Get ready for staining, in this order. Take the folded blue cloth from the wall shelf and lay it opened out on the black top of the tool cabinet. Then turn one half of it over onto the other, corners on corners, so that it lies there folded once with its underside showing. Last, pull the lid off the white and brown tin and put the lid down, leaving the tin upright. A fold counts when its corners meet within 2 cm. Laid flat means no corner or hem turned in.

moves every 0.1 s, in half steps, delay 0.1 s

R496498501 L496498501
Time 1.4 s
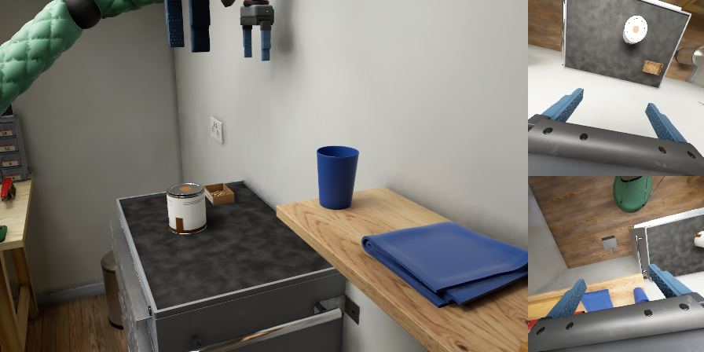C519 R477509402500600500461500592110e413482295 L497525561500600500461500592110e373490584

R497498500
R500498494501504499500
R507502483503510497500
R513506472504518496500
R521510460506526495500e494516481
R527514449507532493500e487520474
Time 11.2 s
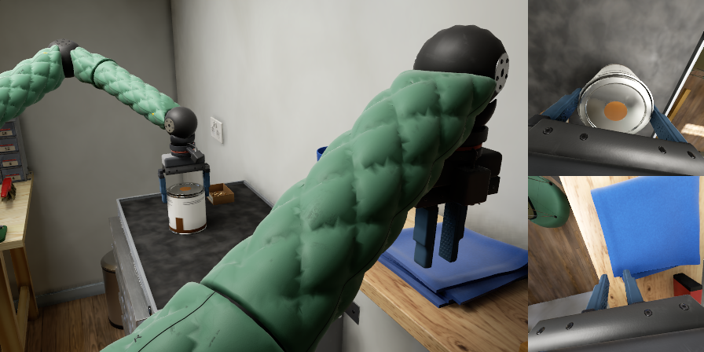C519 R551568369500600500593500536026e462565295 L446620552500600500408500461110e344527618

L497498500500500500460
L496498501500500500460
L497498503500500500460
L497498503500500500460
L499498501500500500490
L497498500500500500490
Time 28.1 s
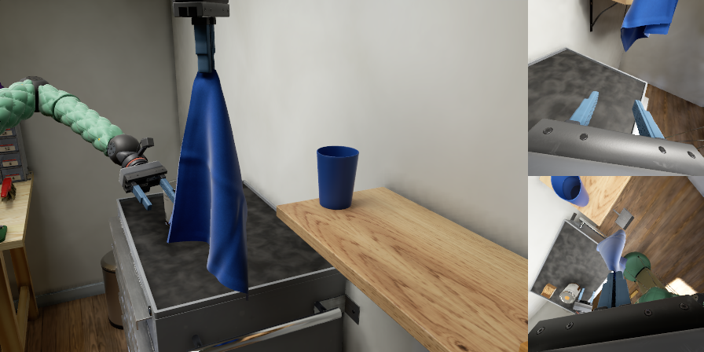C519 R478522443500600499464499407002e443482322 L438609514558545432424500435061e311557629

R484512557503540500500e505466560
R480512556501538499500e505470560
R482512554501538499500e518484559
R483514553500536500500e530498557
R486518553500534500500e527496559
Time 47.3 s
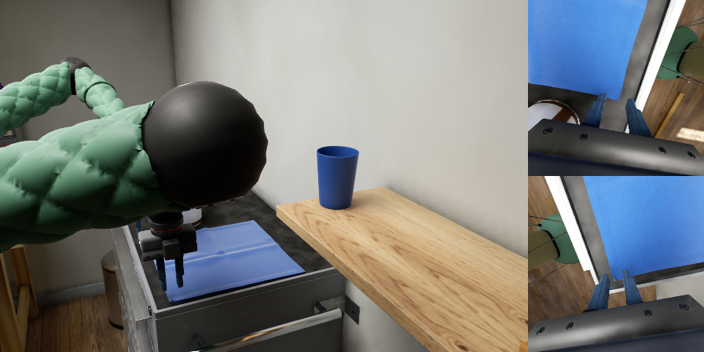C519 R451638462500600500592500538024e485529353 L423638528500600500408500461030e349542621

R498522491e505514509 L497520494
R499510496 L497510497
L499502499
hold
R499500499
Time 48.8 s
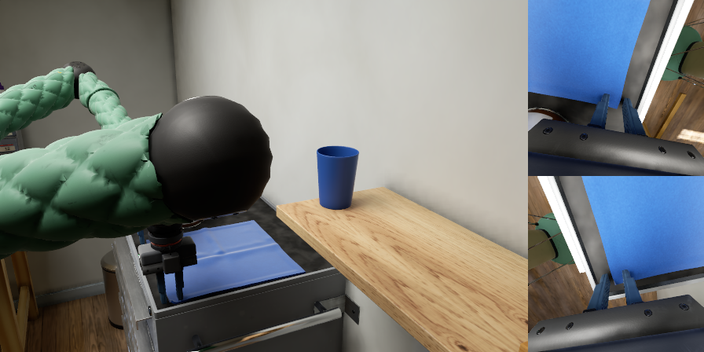C519 R451642460501600500592499538018e485530354 L423642528500600500408501461021e351544621

hold
R497502497 L497502497
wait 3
R497492497 L496494496
R496482496 L496482496
R493464495 L493464495
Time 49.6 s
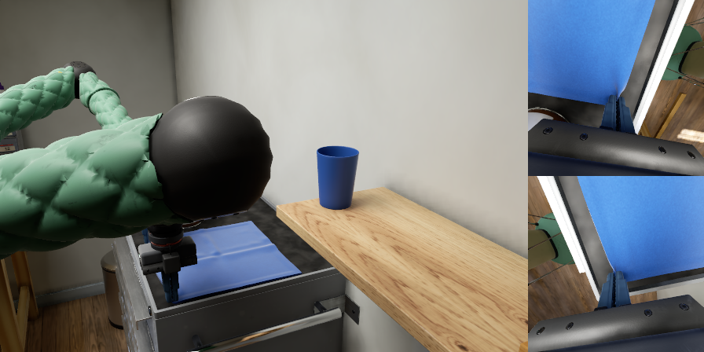C519 R451641461501600500592500538002e485530353 L423641527500600500408500461003e351543621

R490446495 L492446494
R488430495499500499500e486462494 L488430492e486470496
R485420495495500497500e483452499 L485420492e485462495
R481418490490500495500e483448508 L481418490503500503500e486462494
R477418489489500494500e481446515 L478418490e488464492
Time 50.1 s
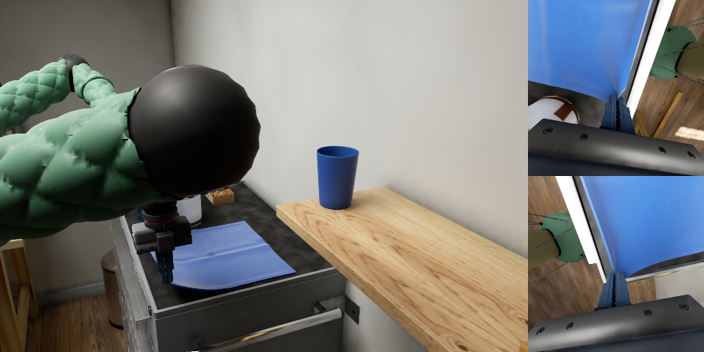C519 R449626460502600498592499538002e480519351 L421626526500600500408501461003e345535621

R478418490486500491500e479442522 L479420489505500503500e493462493
R485424492484500491500e480444526 L485426492505500503500e498464491
R504440499485500492500e486456532 L504442499505500503500e506474489
R526458508486500491500 L526460508505500503500e519482491
R550484520488500492500 L549484518e532492488
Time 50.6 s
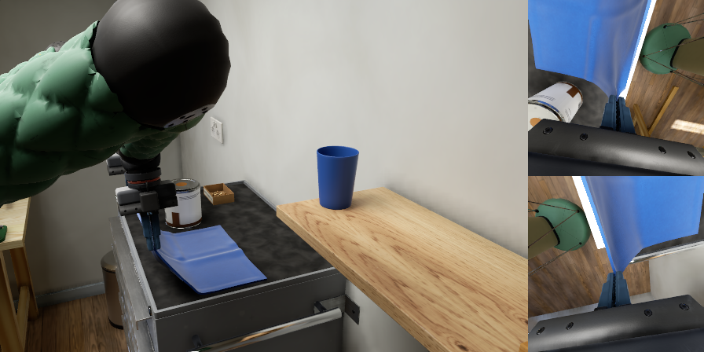C519 R446608459509599486592497539002e475505356 L419608525498600505408500461003e344527619

R567502526488500492500 L565502525504500502500e540498488
R575516529490500492500 L575516529504500502500e547508490
R575524529493500493500 L575524529e550514490
R569534526 L569534526e549520491
R565542525 L565542525e550524490
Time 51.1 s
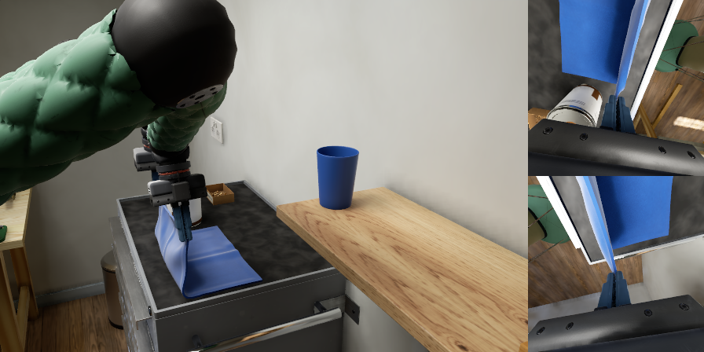C519 R464611466514596477592496539002e478507366 L436611533496600507408499461003e353528616

R564546523 L564548523e550528490
R563548522 L561546523
R554542521 L553540520
R542534516 L542532516
R525520510 L526520508501500499500
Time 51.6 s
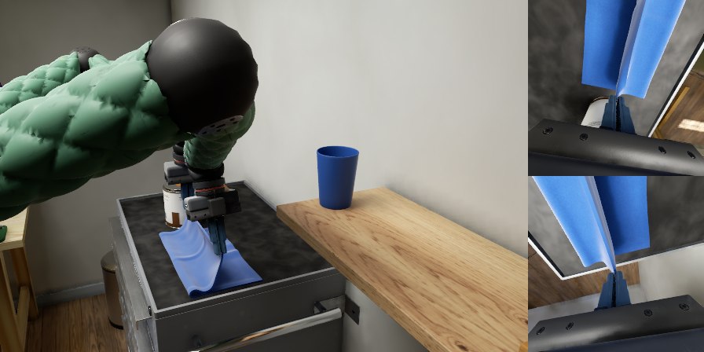C519 R480623473515596477592495539002e483515372 L452623539496600507408499461003e362534614

R513508502 L511508503
R504500499 L501500499
hold
L500498497
hold
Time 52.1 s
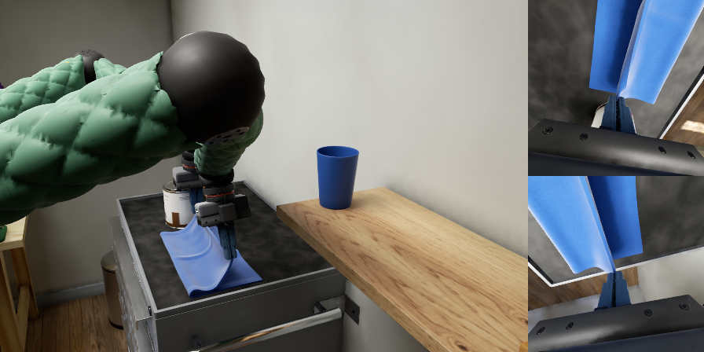C519 R483625474515596477592495539002e483517373 L455625540497600508408500461003e363534614

L500498497
hold
hold
R503500500 L501500499
R508504503 L507504502
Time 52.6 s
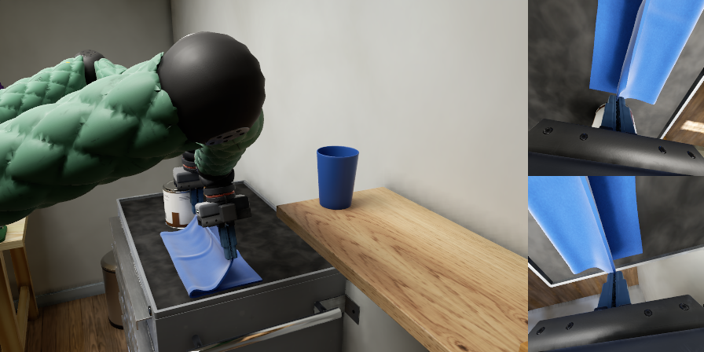C519 R483625474515596477592495539002e483517373 L455626541497600508408500461003e364535614

R521514508500498500500 L518512508
R530522513e510520529 L525520513501498501500
R539530519500496500500e512526535 L532528514
R541530522 L534530517503498500500
R539532519 L533530516e536516486
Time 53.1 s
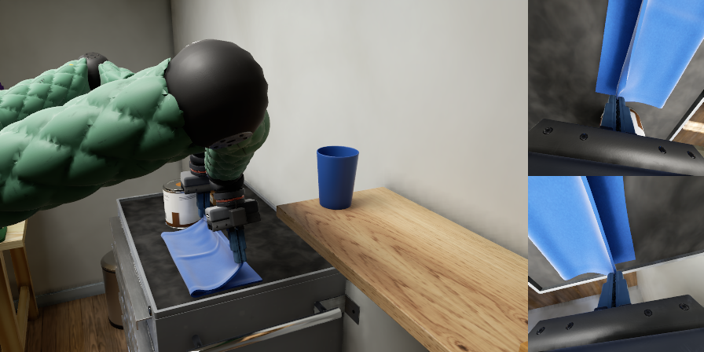C519 R490630478515596477591496541002e485521378 L461631544496600508408499460003e369538613

R532530514500498497500 L526528511501498499500
R522524507 L519524507
R514518504 L512520505
R507512502 L507512502
R503506500501500501510 L503504500500500500510
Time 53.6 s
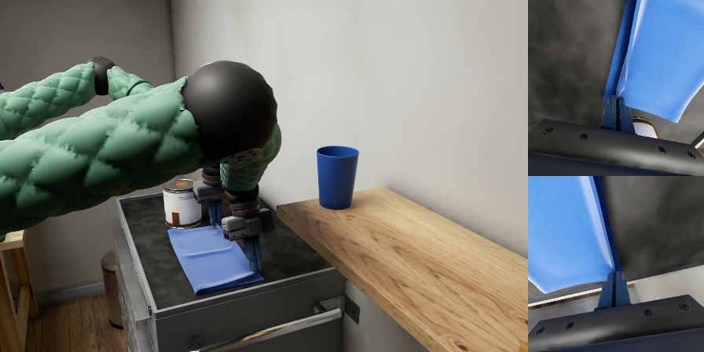C519 R497638481516596477591495541002e487525382 L467638547496600509409500459003e372540611

R503502500501500501505 L503500500500500500504
R506498500500500500515 L506498500500500500514
R510498502 L508498500
R511496503500500500522 L511496503500500500516
R512496505 L514494504
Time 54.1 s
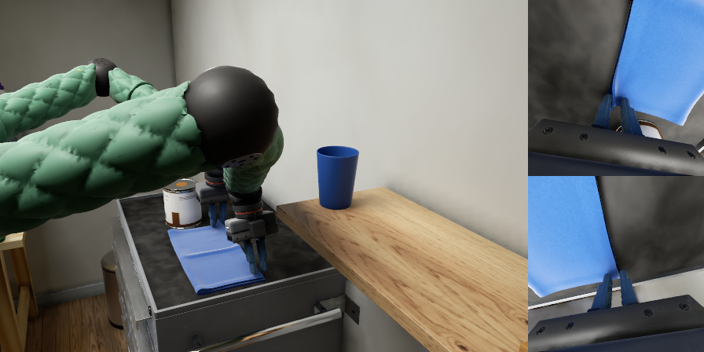C519 R499638482515596477591495541026e487526382 L469639548496600509409500459026e373541611

R512492505501500499506 L514490504501500499506
R510478502 L510476502
R504460499500500500506 L504460499500500500506
R497448497 L497448497
R493446495e493482501 L493448495e505482493
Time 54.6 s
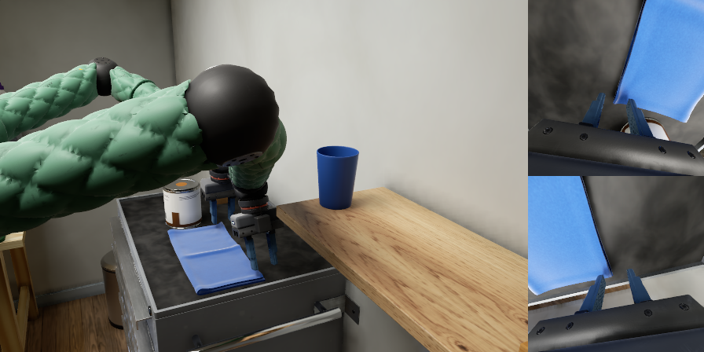C519 R501633483515596477591495541039e486524381 L471634549496600509409500459039e373538611

R493458495 L493458495
R496474496 L496474496
hold
hold
L499496499
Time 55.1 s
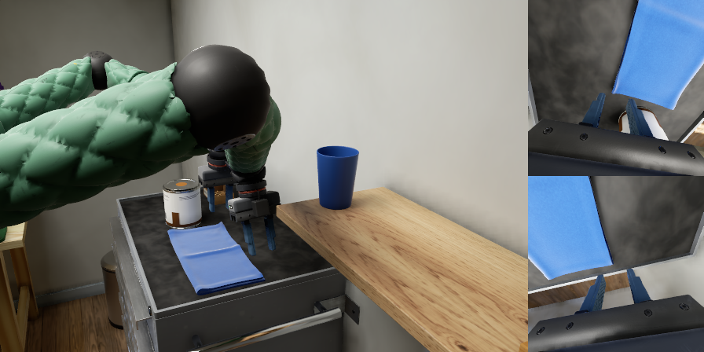C519 R500626483516596477591495541039e485520380 L470627548496600509409500459039e371535611

hold
hold
hold
hold
L500498497
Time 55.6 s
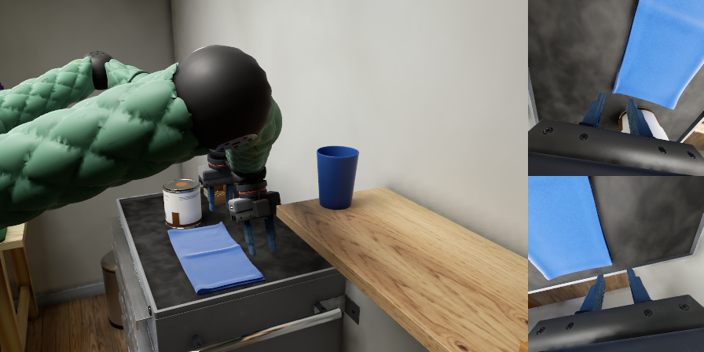C519 R500626483515596477591495541039e485520380 L470627549496600509409500459039e371535611

hold
R499498496 L502498496
hold
hold
hold
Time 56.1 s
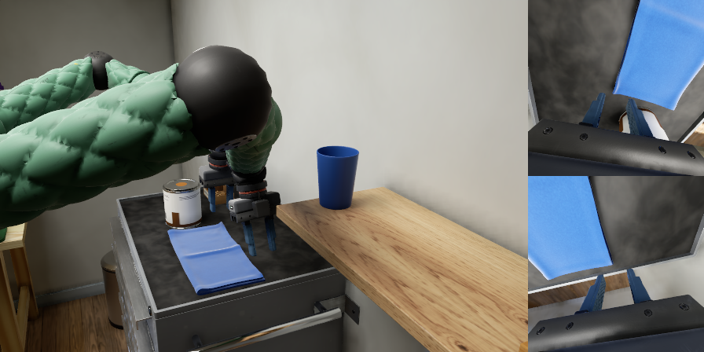C519 R500626483515596477591495541039e485520380 L471627548496600509409500459039e371535610

R495486494 L496488498500500500509
R489472491 L494478500500500500530
R478448485 L493460501499500499500
R470428479 L490446501496502498537
R460406474e480458472 L486432502495502497500
R455400471e478454469 L479432503495502497520
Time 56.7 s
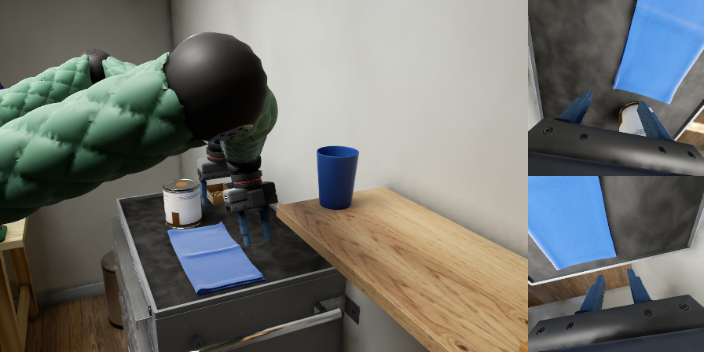C519 R496615480516596477591495541039e482513374 L469619549497600507408500460095e366532612

R455398462e475456460 L464440511495500497500
R457404452e476464452 L446454521495500497500
R458416438e475470439 L426474531496502498500
R460428426e476478428 L413488538497502500500
R462436413e475486418 L412496536497500500500
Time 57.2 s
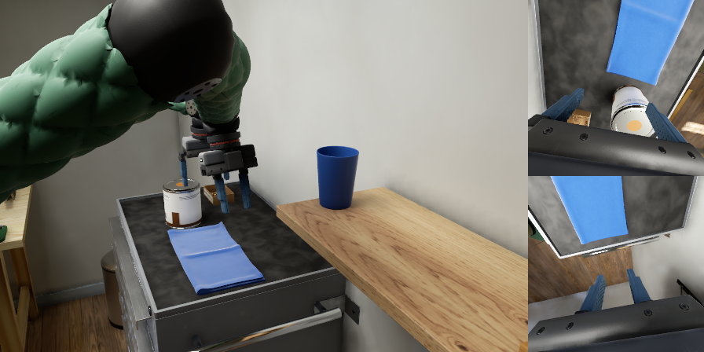C519 R485592468516596477591495541039e473501357 L456608555500600502408501461110e347532619

R464440409e472490415 L423496531497500500500
R466448415e472494421 L444498521
R471458429 L467500511
R483472454 L487500504
R493484474 L497498500
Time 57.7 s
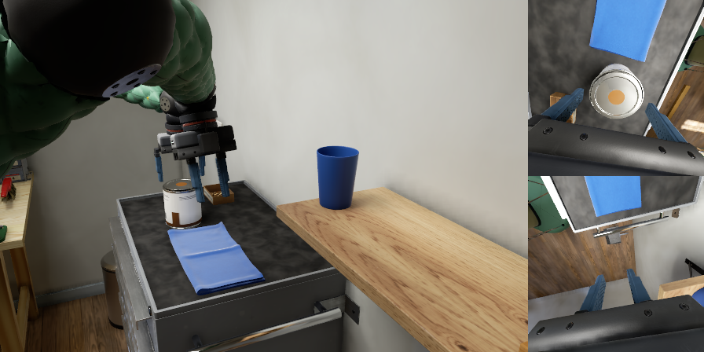C519 R476579449516596477591495542039e465499337 L441608561500600501408501461110e333536624

R495494488
R496496496
L496496498
hold
hold
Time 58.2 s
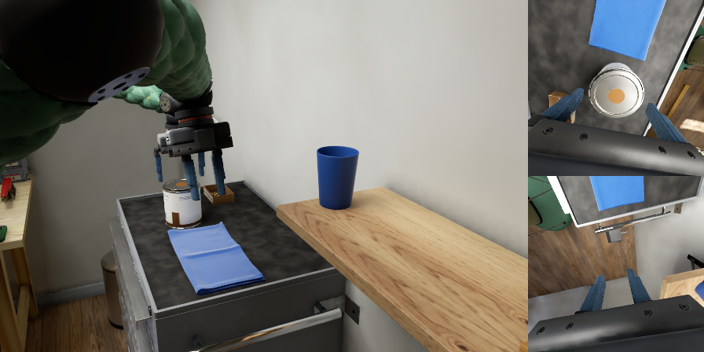C519 R476578447515596477591495541039e465499336 L441608562500600501408500461110e332536624

hold
hold
R500498497
hold
hold
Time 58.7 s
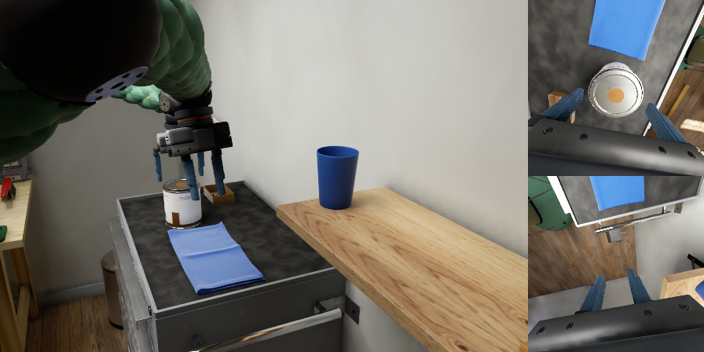C519 R476578447515596477591495541039e465499336 L441608562500600501408500461110e333536624

hold
L497498497
R499498496 L499502499
L500508497
L500510497
L500510497
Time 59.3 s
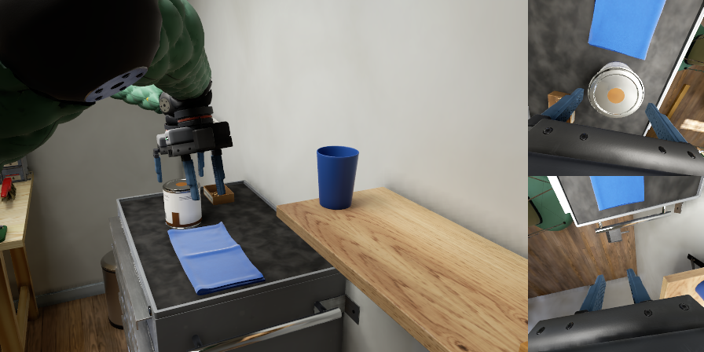C519 R476578447516596477591495541039e465499336 L441609562500600501408500461110e333537624

L499508499
L497508497
L499508496
L499508496
L500506497e514498498
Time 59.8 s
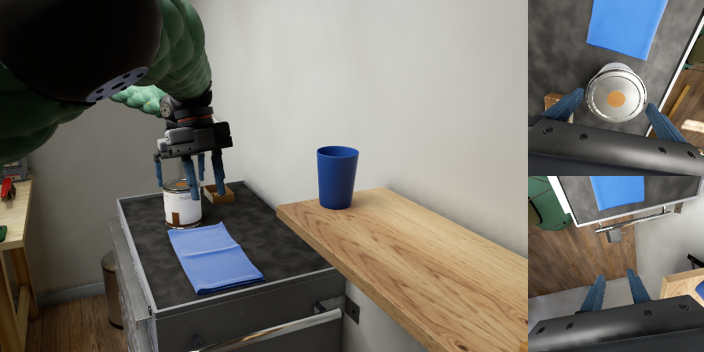C519 R476578447516596477591495541039e465499336 L442612562500600501408500461110e333538624

hold
hold
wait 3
L497496497500500500460
L497498497500500500460
L497498497500500500460
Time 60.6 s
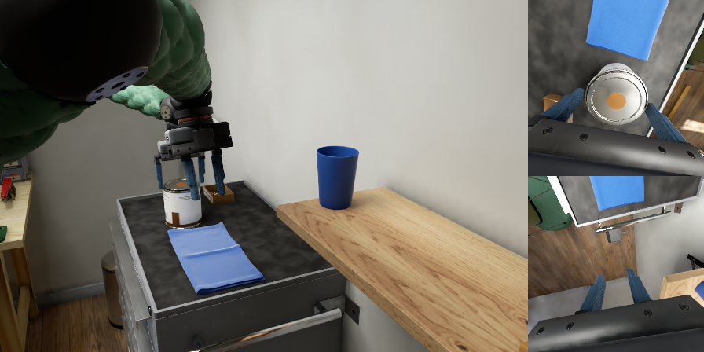C519 R476578447515596477591495541039e465499336 L441613562500600501408500461110e333538624

L500496497500500500460
L500496497500500500490
L500496497500500500490
L499496499500500500490
hold
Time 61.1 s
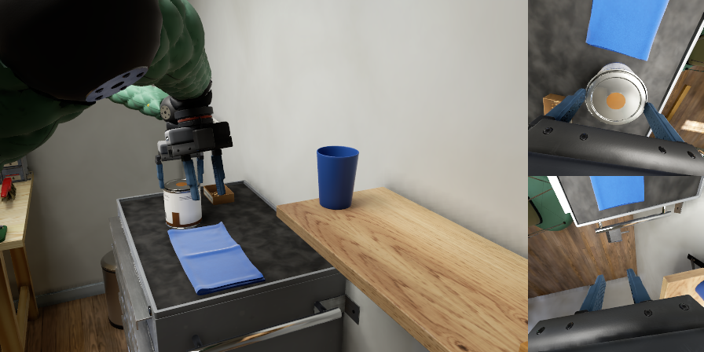C519 R476578447515596477591495541039e465499336 L442613562500600500408500461103e333538624

hold
hold
hold
L499496496501500499500
hold
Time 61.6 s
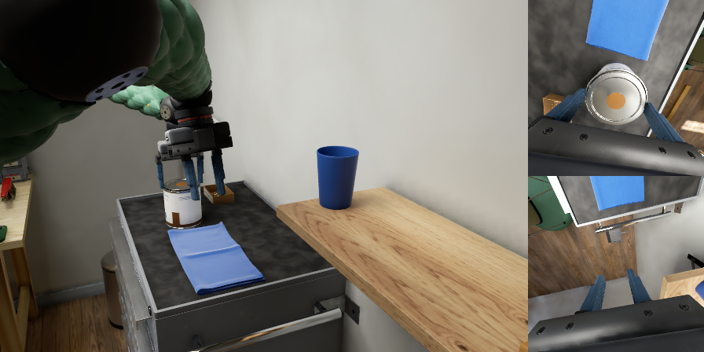C519 R476578447515596477591495541039e465499336 L441613562500600500408500461103e333538624

hold
L500494497502500496500
L500494497503500495500
L500492497503500492500
L497496497503500492500
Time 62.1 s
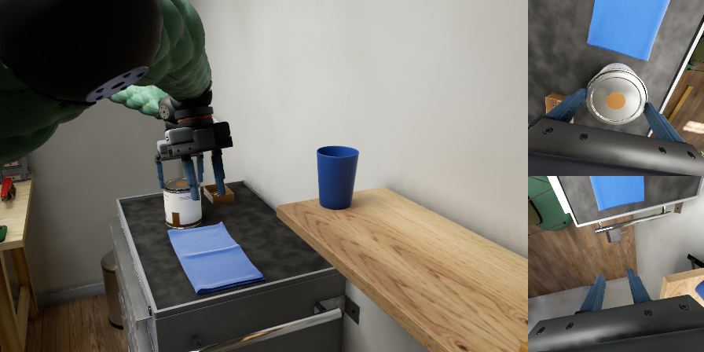C519 R476578447515596477591495541039e465499336 L442613562503600502408503461103e332538624

hold
L499494499502500496500
L500494497502500496500
L500492497502500496500
L499492496503500497500
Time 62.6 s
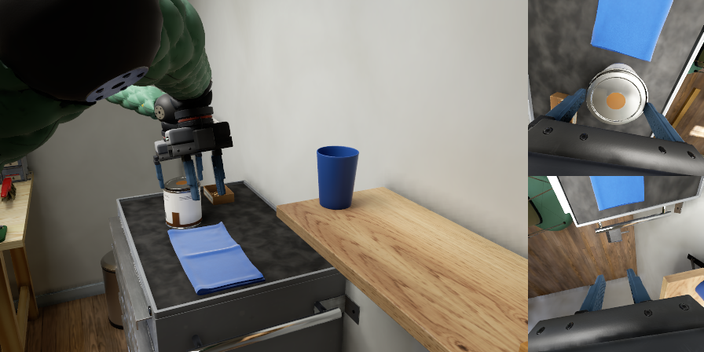C519 R476578447515596477591495541039e465499336 L442612562507600503408508461103e330538624

L500490497
L500492497
L501492499
hold
hold
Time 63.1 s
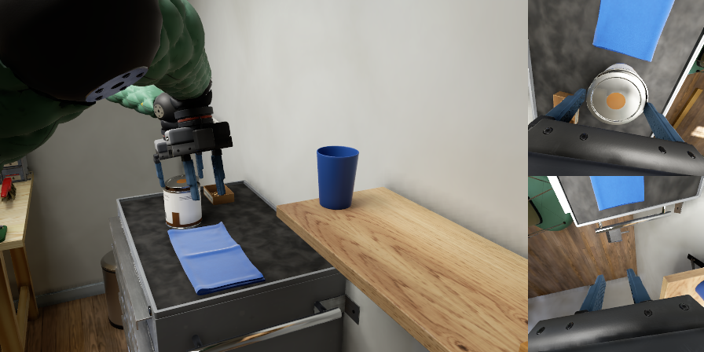C519 R476578447515596477591495541039e465499336 L442611562508600504408509461103e331538624

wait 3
L499496496
hold
hold
L497496497
hold
hold
L497490497499500501500
L499480499498500504500
L507470502497500508500
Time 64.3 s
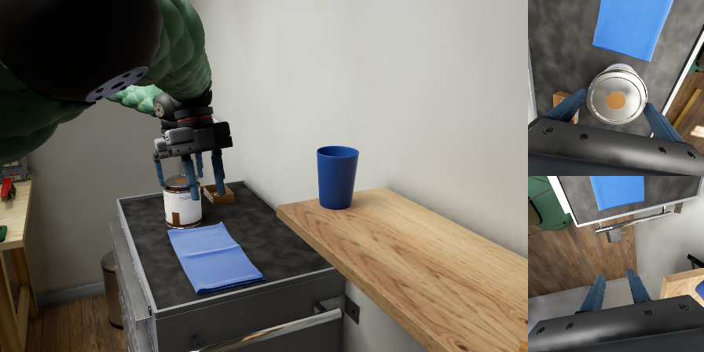C519 R476578447515596477591495541039e465499336 L442609562506600503408507461103e330537624

L520466504495500510500
L543470515497500508500e553480484
L565478525498500507500e565480482
L587488534e580488479
L599496538e585496478
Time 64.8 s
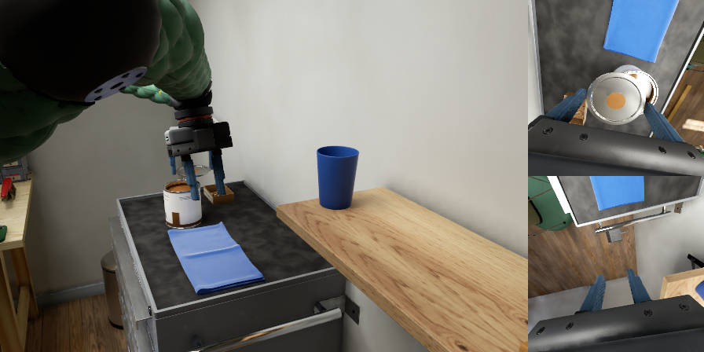C519 R476578447516596477591495541039e465499336 L455604567499600500408499461103e342533621

L600504539e586502476
L596510538e583506476
L575526529
L551544518
L528566510
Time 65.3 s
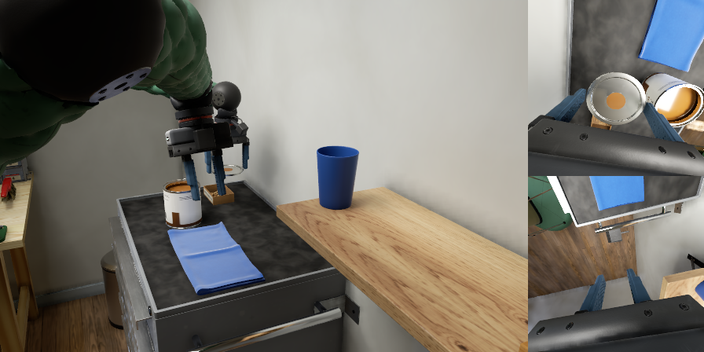C519 R476578447515596477591495541039e465499336 L477610576499600500408499461103e358535616

L511582503
L500594500e528542499
L499592499e531540496
L499584499e529538496
L500572497e530536495
